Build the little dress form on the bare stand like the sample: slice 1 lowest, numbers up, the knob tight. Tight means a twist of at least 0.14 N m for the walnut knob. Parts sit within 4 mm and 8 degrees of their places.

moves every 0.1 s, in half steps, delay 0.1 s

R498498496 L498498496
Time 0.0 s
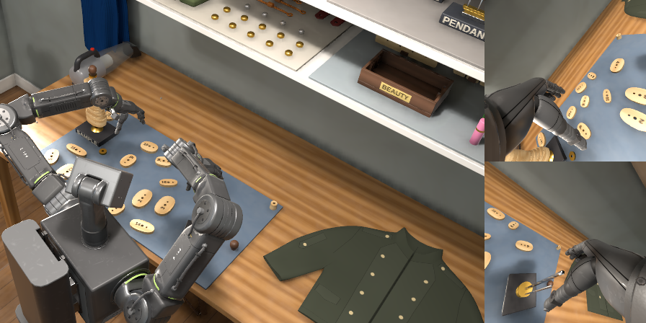C544 R504818557500600500576500565080t513490603i518589604m503589605r489590602l476588586e514759472 L442826621500600500424500435080t513510603i518411604m503410605r489410602l476412586e356793575

Lm500501500
Li498500500m500516499r500509501l500502501
Li497500500m500537488r500536496l502520506
Li496500500m501547468r502554473l505545497
Li497500500m502535463r502543457l506551473
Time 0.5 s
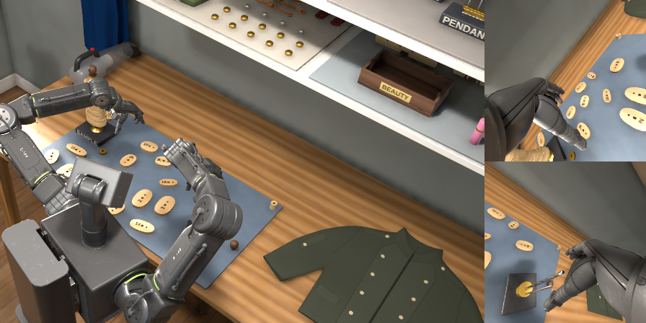C544 R504818557500600500576500565080t513490603i518589604m503589605r489590602l476588586e514759472 L441826621500600500424500435073t513510603i515411604m503439599r489435601l477425591e356793575

L501498497m501515473r502520462l503532461
Ll502510471
Lm500501495l500500486
Lm500500496r500499496
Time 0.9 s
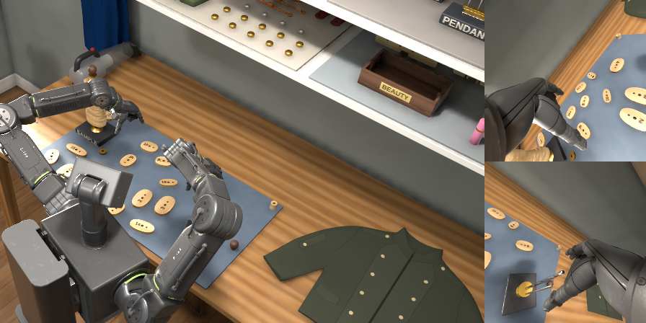C544 R504818557500600500576500565080t513490603i518589604m503589605r489590602l476588586e514759472 L442826621500600500424500435060t513511603i513412604m505463566r491467559l482468554e356793575

Rm500499500 Lr500500498l500500498
Ri498500500m500484499r500491501l500498501 Ll500500499
Ri496500500m500463488r500464495l502480506 Lr500500499
Ri496500500m501453468r502447473l505455497
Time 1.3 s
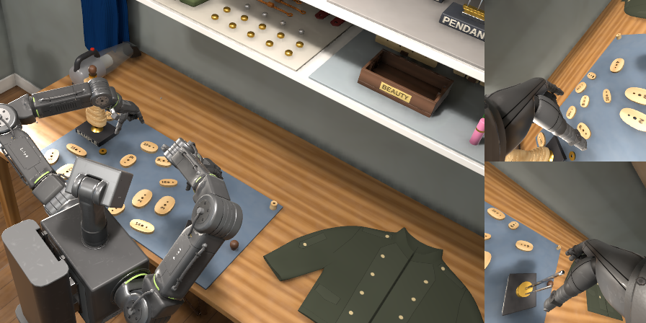C544 R504818557500600500576500565080t513490603i517589604m503579605r489584603l476586587e514759472 L442826621500600500424500435060t513511603i513412604m505463562r492467557l482468551e356793576

Ri497500500m502465463r502457456l506449473
Rm501485473l503468461
Rl502490471
Rm500499495l500500486
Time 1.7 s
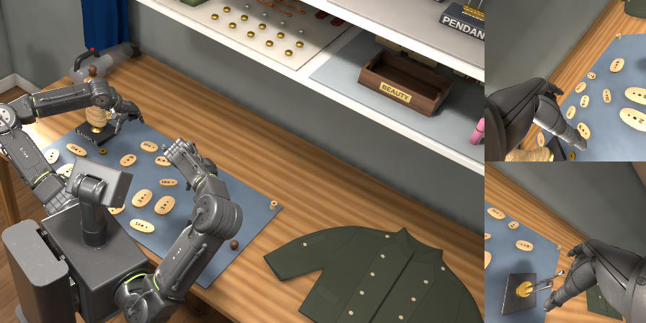C544 R504818557500600500576500565060t513490603i513589604m505537567r491533561l482532558e514759472 L442826621500600500424500435060t513511603i513412604m505463562r491467556l482468550e356793576

Rm500500496r500501496
Rr500500498l501500498 L503500496
Rr500500498l500500499 L513508495496506497500
Rr500500499 L536524494489514497500
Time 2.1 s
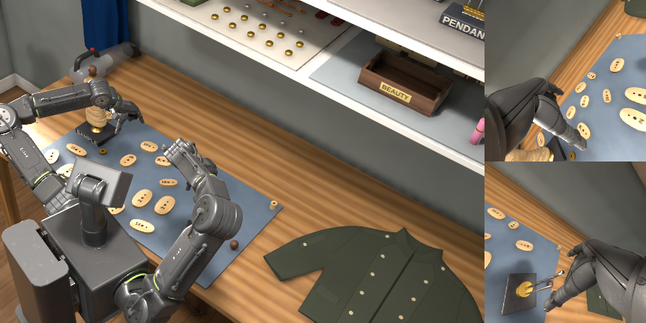C544 R504818557500600500576500565061t513489603i513589604m505537562r491533557l482532551e514759472 L442826621500600500424500435060t513511603i513412604m505463562r492467556l482468550e356793576

R501500497 L555544493479522491500e533564560
L569566492469526485500e540600574
L567588493459526479500e543638574
Rr500500499 L551606497451522472500e536666558
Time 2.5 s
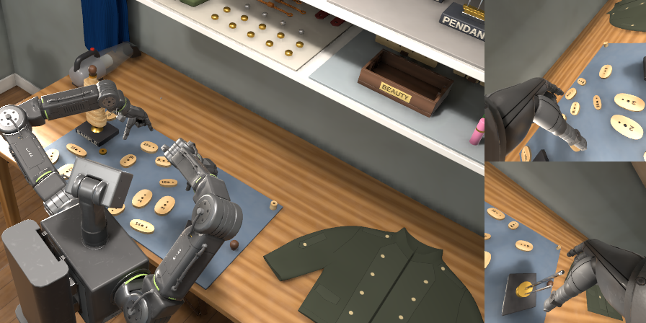C544 R505818557500600500576500565061t513489603i513589604m505537562r491533556l482532550e514759472 L450833619504599488417496445060t513511603i513412604m505463562r491467556l482468550e360800583

Re499500503 L523620504445512466500e523684529
L488628511444500464500e504690495
L456630515446490468500e491678466
L433622514453482473500e477648446
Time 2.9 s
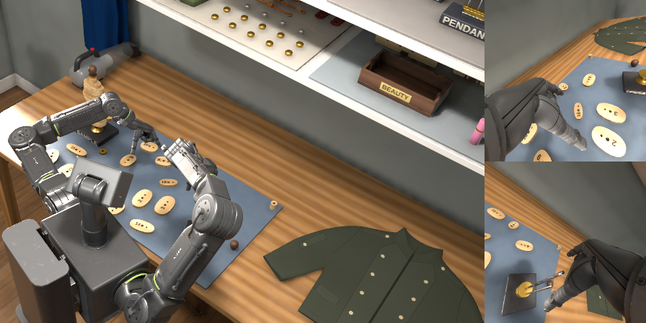C544 R505818557500600500576500565061t513489603i513589604m505537562r491533556l482532550e514759472 L455851619518590460412496452060t513511603i513412604m505463562r492467556l482468550e365827590

L430604509463482482500e475610443
L443574504475484488500e480570454
L464542501
L483518498495496498500
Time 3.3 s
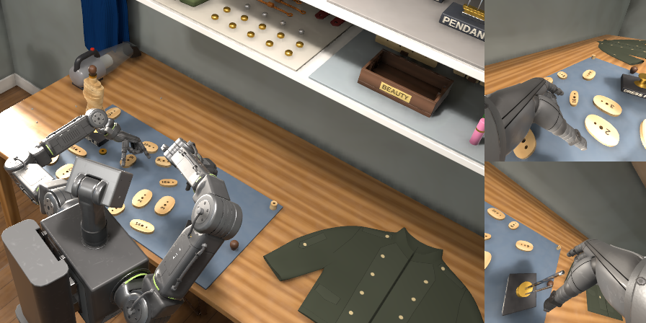C544 R504818557500600500576500565061t513489603i513589604m505537562r491533555l482532550e514759472 L445866621532577445417495445060t513511603i513412604m505463562r492467556l482468550e361847582

hold
hold
hold
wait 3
L500496496
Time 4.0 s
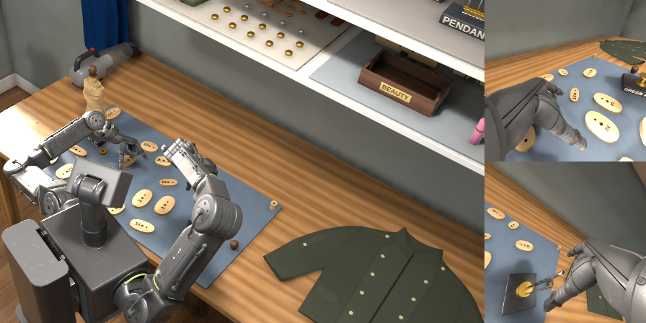C544 R504818557500600500576500565061t513489603i513589604m505537562r491533555l482532550e514759472 L444867621532577444417494444060t513511603i513412604m505463562r491467556l482468550e361849580

hold
L500496496
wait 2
L486500492t500495501i500505501e488496491
L472502486503498501500e477498478
L445506475505494502500t500495501i500505501e459504454
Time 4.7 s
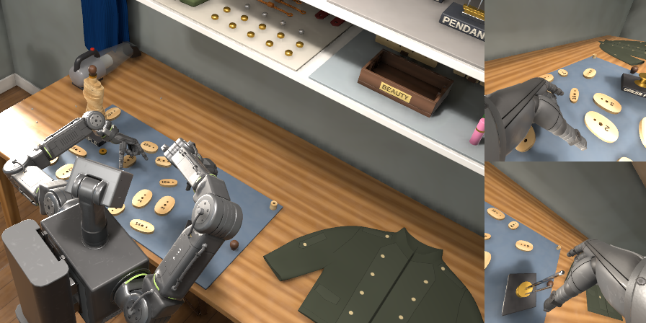C544 R504818557500600500576500565061t513489603i513589604m505537562r491533555l482532550e514759472 L444867621532577444417494444058t513509604i513413605m505463562r491467556l482468550e360849580

L420510466508490502500t500495501e445510432
L394516456511486503500t500489502i500506501m500500499r500499498l501499498e429508404
L375518450512484505500t500499500i500497499m501500500r500499500l501500500e425510384
L363520445515482506500t500492501i500502500m500500499r500500499l500500499e434520367
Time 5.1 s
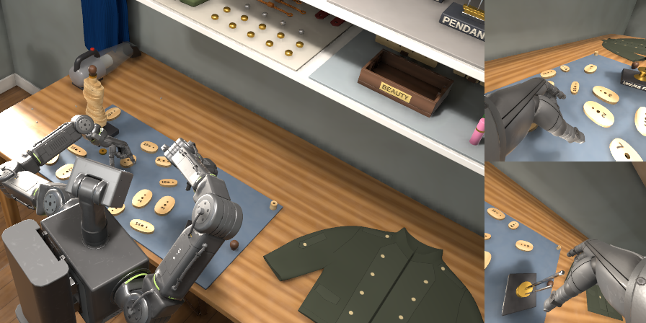C544 R504818557500600500576500565061t513489603i513589604m505537562r491533555l482532550e514759472 L433869617534579449420496440045t513502605i513423607m505463562r492466555l482467550e353851571

L359520443515480507500t500485500i500510500m500500497r500500498l500500498e448528360
L362524443514480508500t500479500i500516500l501500498e454514361
L367526445512482509500t500507499i499488498m500500502r500500501l500500501e460498369
L385530453509486509500t500504499i499492498e472498386
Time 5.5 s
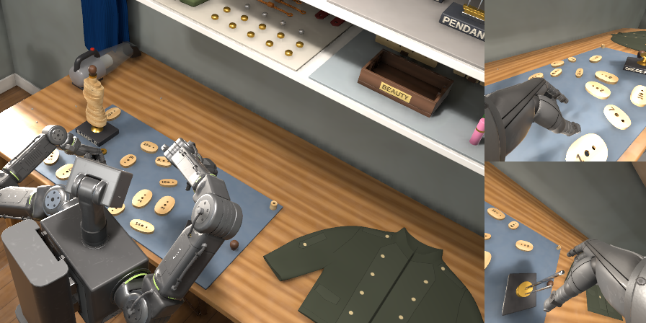C544 R504818557500600500576500565061t513489603i513589604m505537562r491533555l482532550e514758472 L413873609537583459427499432024t513487606i513437608m505463559r492466553l482467548e343854550

L408534461507490505500i500496497m500500502e486502412
L445536475505494504500t500503499i500498498m500500501r500500501
L475534488t500510499i500490498
L495524496t500512499i500487499
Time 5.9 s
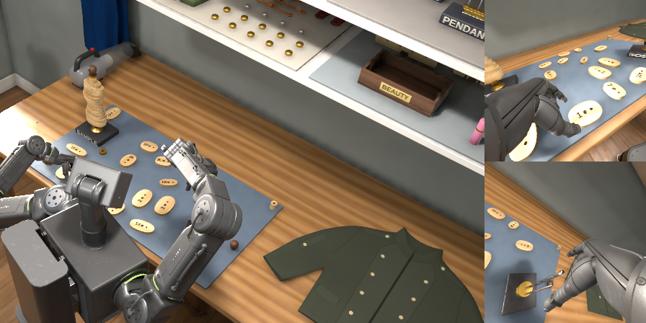C544 R504818557500600500576500565061t513489603i513589604m505537562r491533555l482532550e514759472 L397878603537586466432500427032t513492605i513431606m505463562r492466555l482467550e340854534

hold
Lt500504500
hold
hold
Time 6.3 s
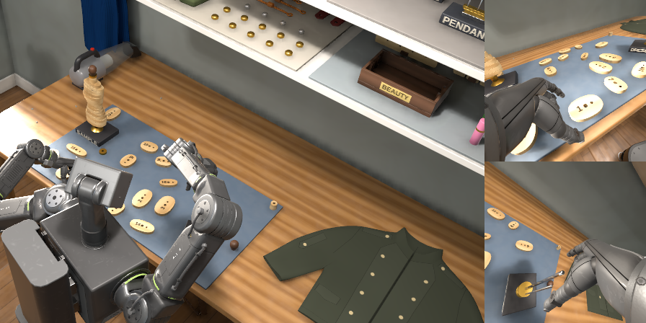C544 R504818557500600500576500565061t513489603i513589604m505537562r491533555l482532550e514759472 L396881603537587466432500426050t513504604i513418605m505463562r492466555l482467550e340855533

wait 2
L511502494500498500500
L522504490502494499500
L543512483502490499500
L558520477502488499500e513526482
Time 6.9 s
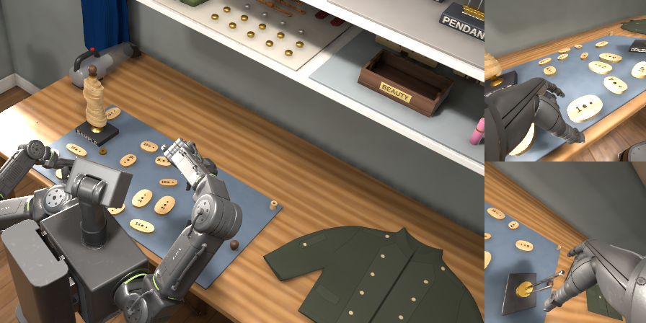C544 R504818557500600500576500565061t513489603i513589604m505537562r491533555l482532550e514759472 L398881603537587466433500426050t513504605i513418605m505463562r492466555l482467550e340855533

L556532478500490500500e523542483
L545540482
L526538490
L514532492
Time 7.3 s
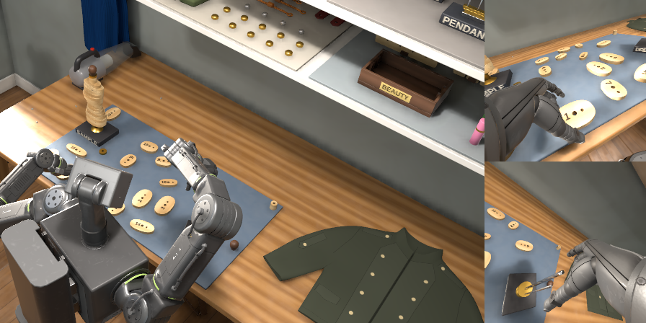C544 R504818557500600500576500565061t513489603i513589604m505537562r491533555l482532550e514759472 L406886600539587469437500422050t513504605i513418605m505463562r492466555l482467550e343860530

L504520495
hold
hold
hold
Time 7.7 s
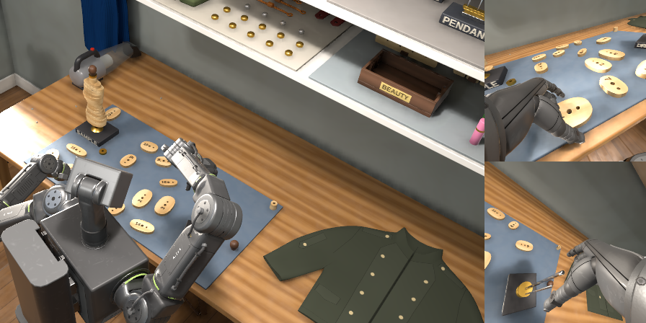C544 R504818557500600500576500565061t513489603i513589604m505537562r491533555l482532550e514758472 L407890599539587469437500422050t513504605i513418605m505463562r492466555l482467550e344862529

hold
L501500497
L501502497
L501504497
L499506498
L499508498
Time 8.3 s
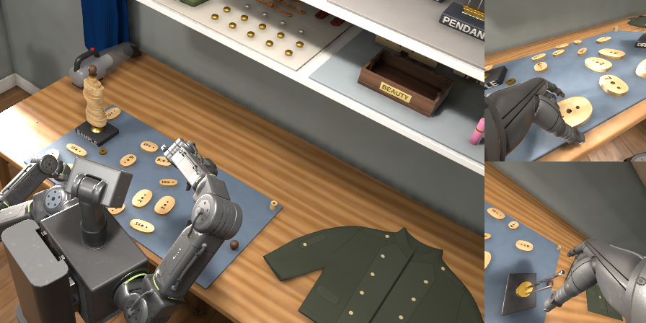C544 R504818557500600500576500565061t513489603i513589604m505537562r491533555l482532550e514758472 L408891599539587469437500422050t513504605i513418605m505463562r492466555l482467550e344863529

L499508498
L499498498
L501498497i499500501
Li498501501
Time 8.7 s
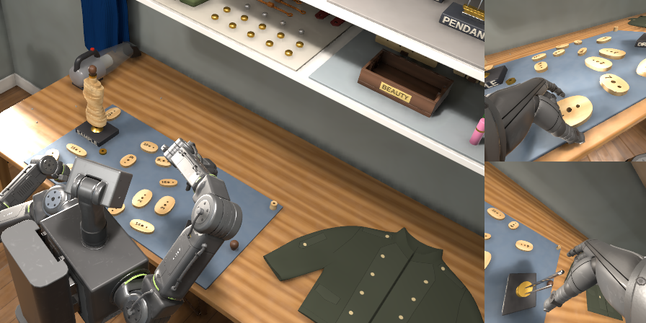C544 R504818557500600500576500565061t513489603i513589604m505537562r491533555l482532550e514758472 L407891599539587469437501422050t513504605i514417605m505463562r492466555l482467550e344863529

hold
hold
Li499500499
Li499500499
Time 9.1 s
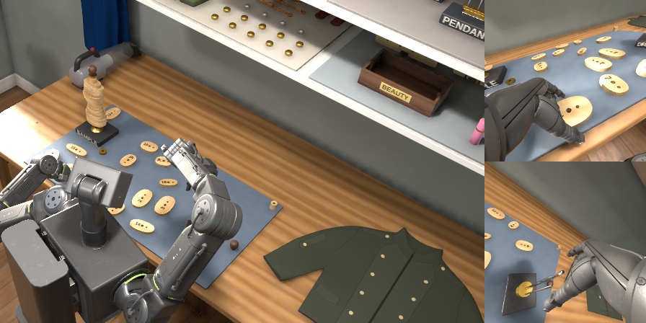C544 R504818557500600500576500565061t513489603i513589604m505537562r491533555l482532550e514758472 L408891599539587469437500422050t513504605i513418606m505463562r492466555l482467550e344863529

L499498498
L498496496500498500500
hold
hold
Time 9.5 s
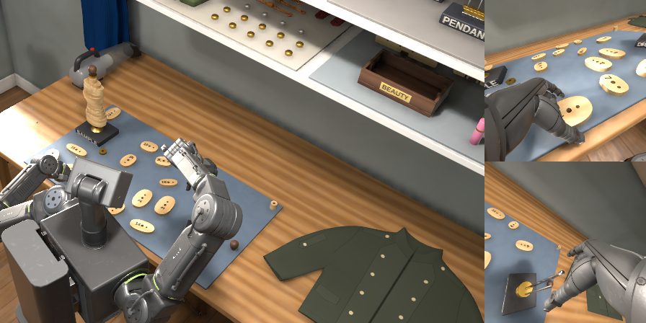C544 R504818557500600500576500565061t513489603i513589604m505537562r491533555l482532550e514758472 L407891599539587469438500422050t513504605i512418605m505463562r492466555l482467550e344863529

hold
Li501500500
Lt500496500i501505500
Lt500491500i501511500
L499500498t500489500i500513500
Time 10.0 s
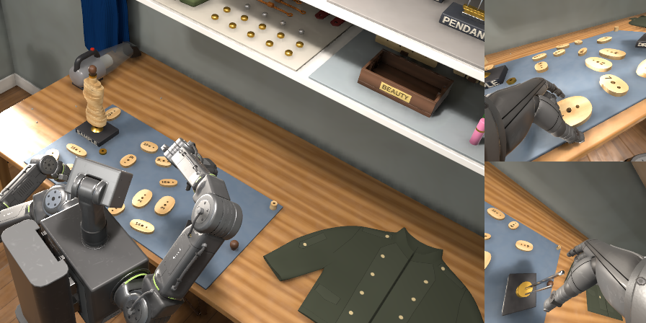C544 R504818557500600500576500565061t513489603i513589604m505537562r491533555l482532550e514758472 L407891599539587469438500422046t513501605i513421605m505463562r492466555l482467550e344863529

Lt500489500i500506500
Lt500497500i500504500
Lt500497500i500506500
Lt501488499i501515499m500500498r500500498l501500499
Lt501479498i502523497m500500497l501500498
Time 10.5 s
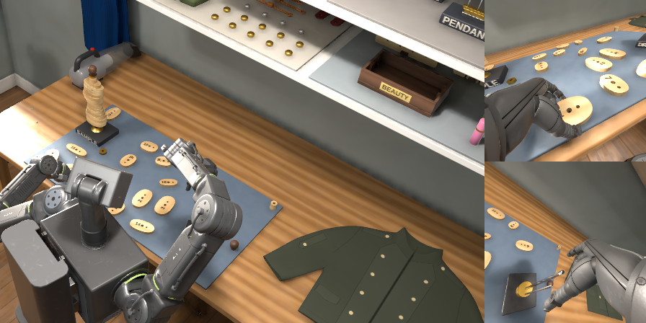C544 R504818557500600500576500565061t513489603i513589604m505537562r491533555l482532550e514758472 L407891599539587469438500422035t513495605i513429605m505463562r492466555l482467550e344863528

Lt501477497i502524496r500500497
Lt501475496i501523495m500500497l501500498
Lr500500498l501500498
Lm500500497r500500498
Lr500500498l500500498
L500500500498500501500t502476497i502521496m500500497r500500498l500500498
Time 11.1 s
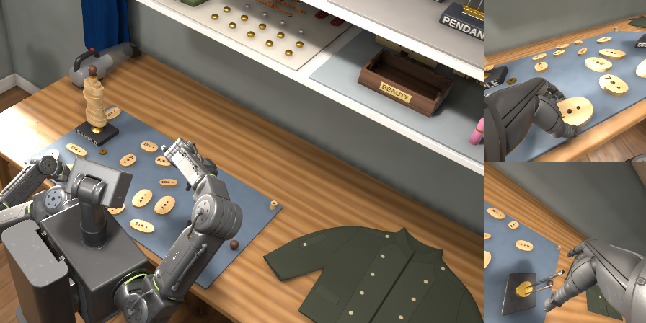C544 R504818557500600500576500565061t513489603i513589604m505537562r491533555l482532550e514758472 L407891599540587469438501422033t512494604i513433605m505463557r492467551l483467546e344863528

Lt502478497i502520496r500500498
R501498497t500504501i500497501 L500496500t502480498i502518497m500500498r500499498l500499498
R501492497504498503500t500505501i500496501 L502482499t501480498i501517497m500500498
R503484496507496505500 L510464497500502500500m500499498
R502476495513494511500t500505501i500495501 L535448492500508500500t501482498i501516497r500499499l500499499
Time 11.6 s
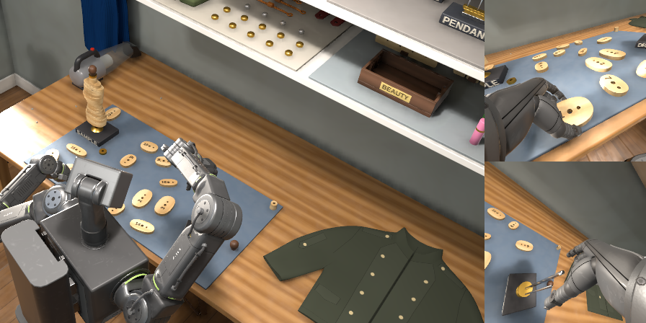C544 R504818557500600500576500565056t513493604i513586605m505537562r491533555l482532550e514759472 L407890599540586469438500422033t513494604i513433605m505463554r492466549l482466544e344863529

R503468494519492517500t500501500i500498500 L565444485500516500500
R503460494524488523500t500501500 L600450479500524500500
R505458493528486526500 L625460475500532500500
R505456493529486528500 L640470473500538500500t500481498i502517497r499499499l500499500
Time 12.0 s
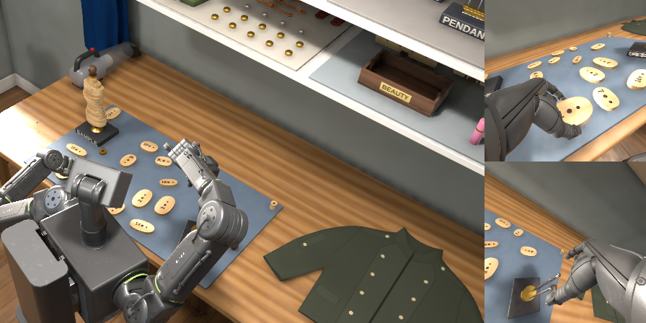C544 R504814557492599508574500568051t513496604i513582605m505537562r491533555l482532550e518759467 L415883598537587466433500426033t513494604i512433605m505462553r492465548l482465543e343861535

R505458493526486527500 L648476471500544500500
R503462494522488524500 L650480470501546497500
R503466496519490522500 L650482470501548497500e553444660
R503472496513492516500 L652482469501550497500
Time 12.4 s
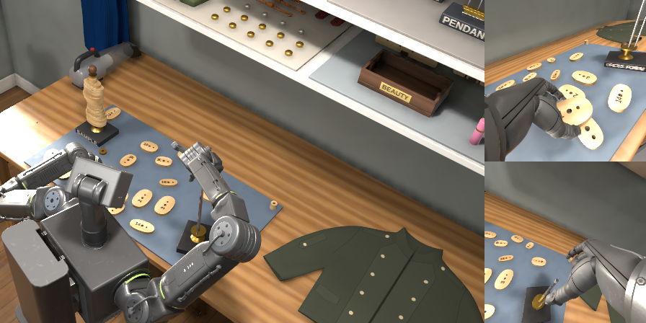C544 R505807557477595521568500573051t513496604i513583605m505537562r491533555l482532550e526763459 L437879594529587459418500442033t512494604i512433605m505462553r491464547l482465543e347858555

R501478497510494510500e512508484 L643482470501550497500
L615486476502540499500e572368641
R500492496 L583488484502528499500e567388602
L559490491502518499500e554446562
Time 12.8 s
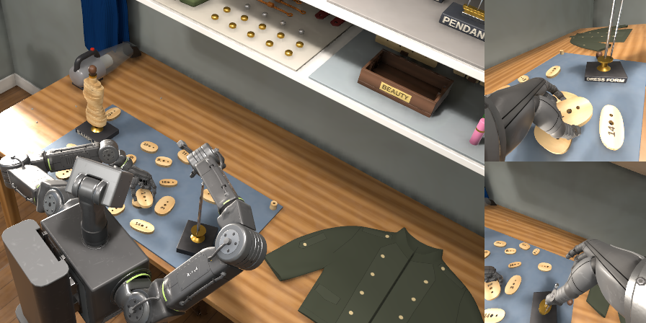C544 R505804557470592526566500575051t513496604i513583605m505537562r491533555l482532550e529765456 L460876589517586452406500466033t512493604i512433605m505462553r491464547l482465543e359843581

R499498494501500502500 L552490494501516497500e556520536
L555490493499518498500e565570524
L581484485499528498500
L610474476500536500500
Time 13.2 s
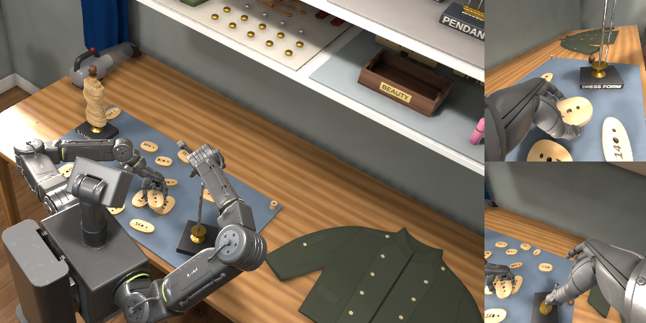C544 R504803557469591527565500576051t513496604i513583605m505537562r491533555l482532550e529765456 L468875587512586451403500476033t512493604i512433605m505462553r491464547l482465543e367840589

L632460466502544499500e677578540
L643448461502546499500e684528545
L633432459504546498500e674478546
L618418458504542498500e655446541
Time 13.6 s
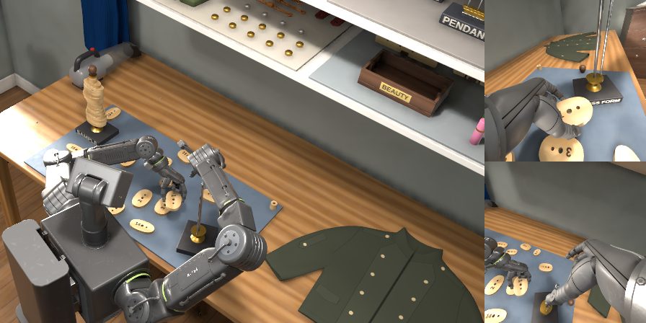C544 R505803557469591526566500576051t513496604i513583605m505537562r491533555l482532550e529765456 L486871584502586449400500497033t512493604i512433605m505462553r491464547l482465543e391854594

L598416462504534498500e627430533
L580424467502526499500e602428524
L557450475501518497500e569444514
L539478483e541464507
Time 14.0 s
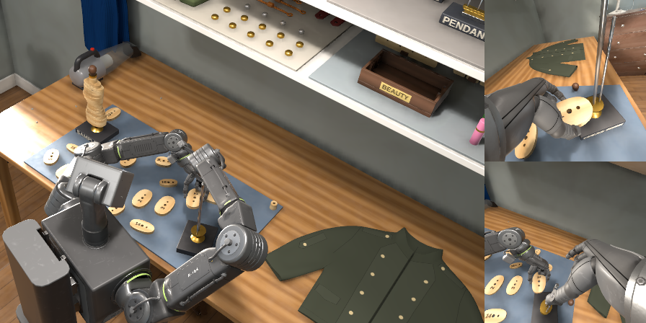C544 R505803557469591527566500576051t513496604i513583605m505537562r491533555l482532550e529765456 L503859578491586450402500518033t512493604i512433605m505462553r491464547l482465543e413845600

hold
L509500495t502481498i502518497
hold
L501500497500500500500
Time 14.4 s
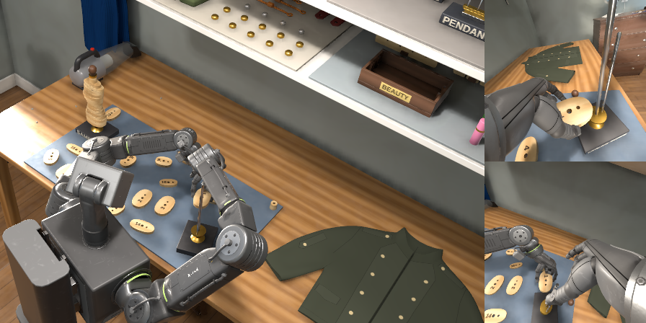C544 R505803557469591527566500576051t513496604i513583605m505537562r491533555l482532550e529765455 L507857576490586451402501522033t512494604i513433605m505462553r491464547l482465543e418841601

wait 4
R498498496
L497498499
R497498495
hold
hold
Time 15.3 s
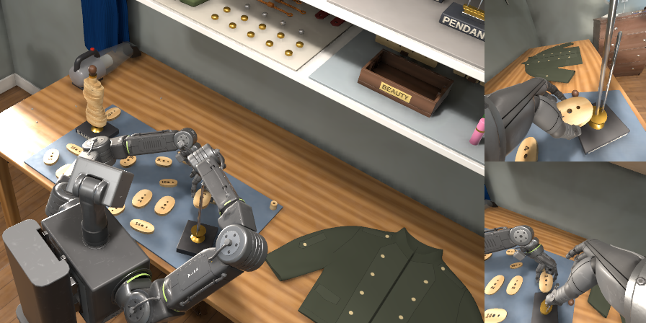C544 R505803557469591527566500576051t513496604i513583605m505537562r491533555l482532550e529765455 L507857576490586451402501522033t512494604i513433605m505462553r491464547l482465543e418841601

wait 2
R499496498
R499490498e499492503 L499490498e502492499
R499476498e499478503 L499476498e502478499
R499462498e501462502 L499460498e502462499
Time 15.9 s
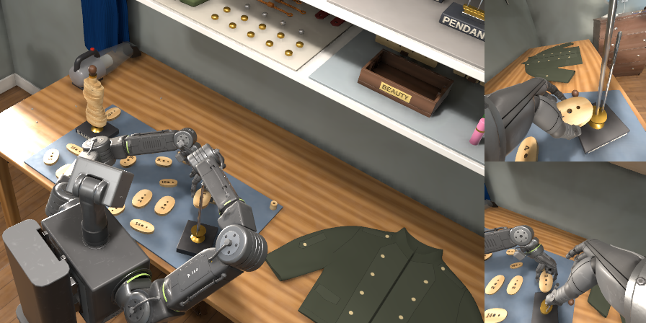C544 R504803557469591527565500576051t513496604i513583605m505537562r491533555l482532550e529765455 L507857576490586451403501522033t512494604i513433605m505462553r491464547l482465543e418840601

R500446496e501450502 L498446496e503450501
R500434496e501444502 L498434496e504442500
R500428496e501442502 L498428496e504438500
R499430498e501442502 L501430497e504438500
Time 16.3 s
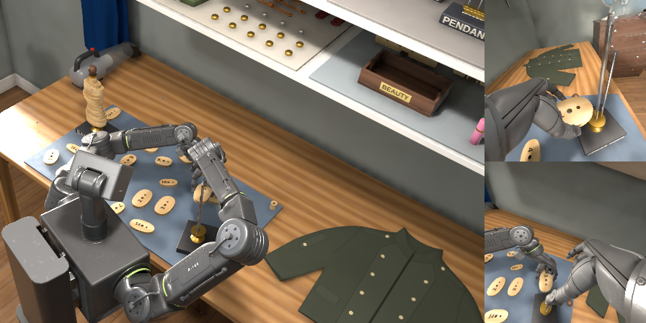C544 R505796557469591527566500576051t513496604i513583605m505537562r491533555l482532550e528758455 L507850576490586451402501522033t512494604i513433605m505462553r491464547l482465543e418834601

R499436498e500442504 L501434497e504440500
R499438498e500442504 L501438497e504440500
R498440496e501442502 L499438498e503440501
R498442496e501444502 L499442498e502442499
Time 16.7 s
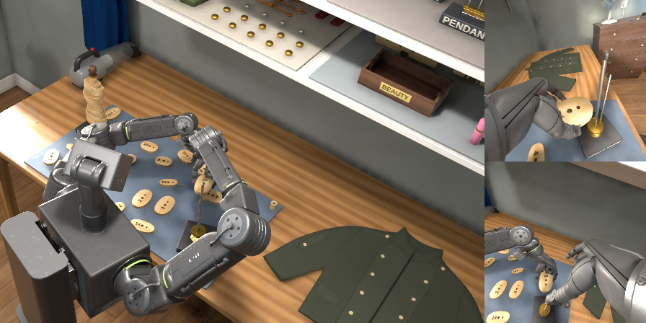C544 R505786557469591527566500576051t513496604i513583605m505537562r491533555l482532550e528749455 L507839576490586451402501522033t512494604i513433605m505462553r491464547l482465543e418824601

R498442496e501444502 L499442498e502444499
R498444496e502444504 L498444496e502444499
R499440498e502442504 L499440498e502442499
R499438498e502442504 L498438496e502440499
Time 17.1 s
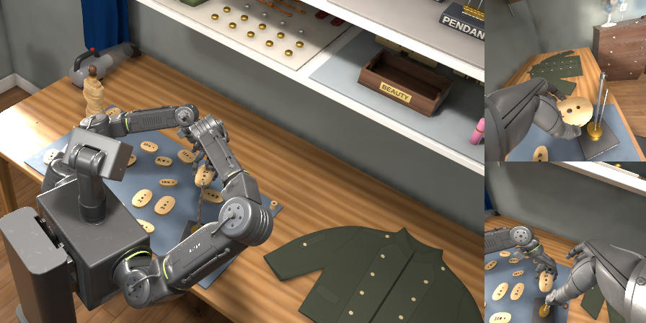C544 R505777557469591527566500576051t513496604i513583605m505537562r491533555l482532550e528740455 L507830576490586451402501522033t512494604i513433605m505462553r491464547l482465543e418815601

R499440498e502442504 L499440498e502440499
R498440496e501442502 L498440496e504440500
R498442496e501442502 L501440497e504442500
R500442496e501442502 L501440497e504442500
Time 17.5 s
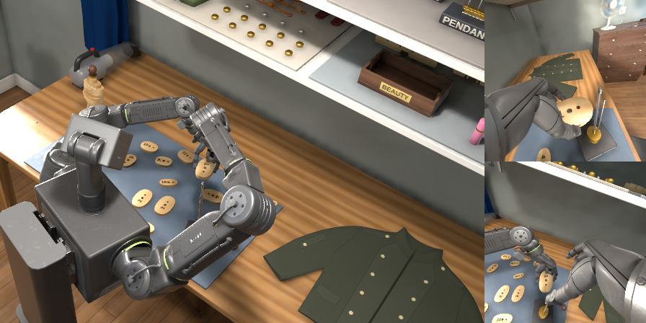C544 R504767557469591527566500576051t513496604i513583605m505537562r491533555l482532550e528730455 L507821576490586451403501522033t512494604i513433605m505462553r491464547l482465543e418806601

R500446496e502444504 L501446497e502444499
R500456496e504448503 L498458496e501452497
L498472496e499468498
R499486498
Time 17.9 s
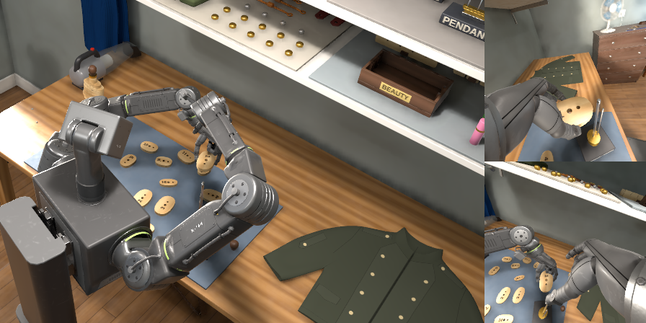C544 R504759557469591527565500576051t513496604i513583605m505537562r491533555l482532550e528721455 L507813576490586451403501522033t512494604i513433605m505462553r491464547l482465543e418797601

hold
hold
hold
hold
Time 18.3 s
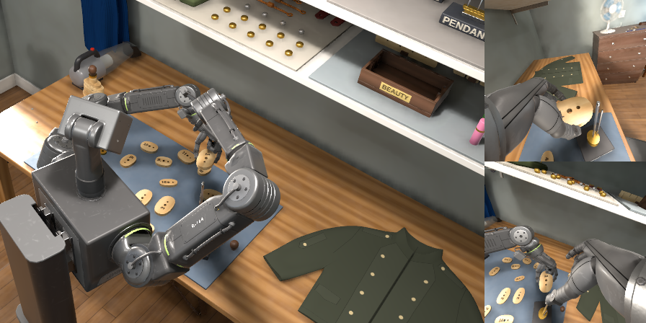C544 R505758557469591527565500576051t513496604i513583605m505537562r491533555l482532550e529719455 L507811576490586451402501522033t512494604i513433605m505462553r491464547l482465543e418795601

hold
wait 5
L499498485e499492503
L499498469e496484505
L498498442e497486504
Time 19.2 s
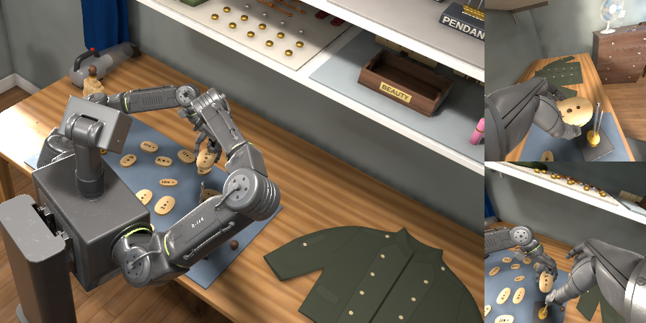C544 R504758557469591527565500576051t513496604i513583605m505537562r491533555l482532550e529719455 L507811576490586451402501522033t512494604i513433605m505462553r491464547l482465543e418795601

L495500421e503494501
R500498496 L496506409e506500499
L495512412e510506497
L497520436498502501500
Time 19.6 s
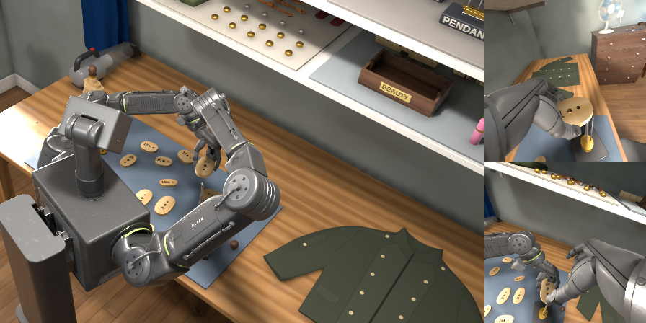C544 R504758557469591527565500576051t513496604i513583605m505537562r491533555l482532550e529719455 L507812566490587451402501522033t512494604i513433605m505462553r491464547l482465543e417793601

L497524461
L498520483
L498512492
hold
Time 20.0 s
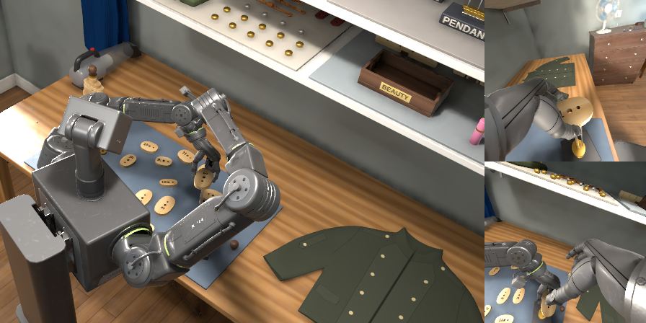C544 R505758557469591527565500576051t513496604i513583605m505537562r491533555l482532550e529719455 L507815558489586451403501523033t512494604i513433605m505462553r491464547l482465543e418795601

Lt503481498
hold
hold
hold
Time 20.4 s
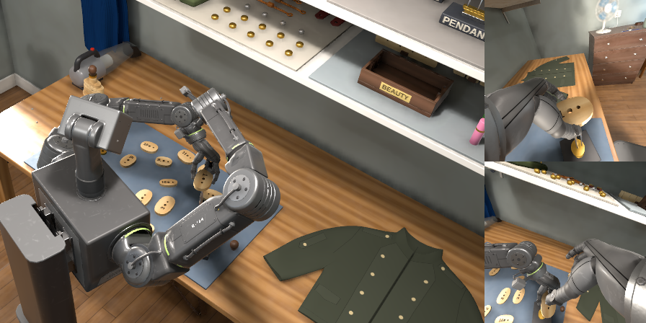C544 R505757557469591527565500576051t513496604i513583605m505537562r491533555l482532550e529719455 L506816558489586450403501523033t514494604i513433605m505462553r491464547l482465543e418795601

L499500498503498501500t500480498
L499504498
L499508498
L499512498500500500500
